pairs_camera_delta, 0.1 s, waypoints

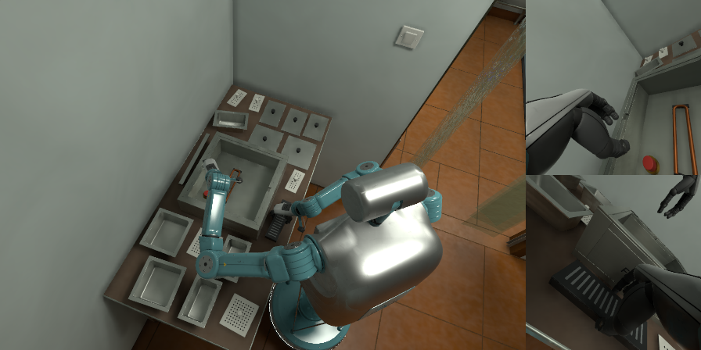R 76 198 1517, -7 51 86, -91 -39 16, 33, tips 15 13 124, 15 79 125, 6 44 65. L -214 -3 1407, -16 34 93, 38 89 -26, 41, tips 15 -19 124, 21 -75 126, 4 -75 125. Base. Camera 1426, 7 -51 -86

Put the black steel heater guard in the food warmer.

R: position x=+2 y=-15 z=-26 rotation rx=-0.1 ry=-0.2 rz=-0.2 grip=-14 thumb thumb_x=+1 thumb_y=+17 thumb_z=-3 index index_x=+1 index_y=-16 index_z=-3 middle middle_x=+0 middle_y=+1 middle_z=-2 | L: position x=+0 y=+0 z=+1 rotation rx=+0.0 ry=+0.2 rz=+0.2 grip=-1 thumb thumb_x=+0 thumb_y=+0 thumb_z=+0 index index_x=+0 index_y=+1 index_z=+0 middle middle_x=+0 middle_y=+0 middle_z=+0 | base forward=+0 left=+0 turn_left=+0.0
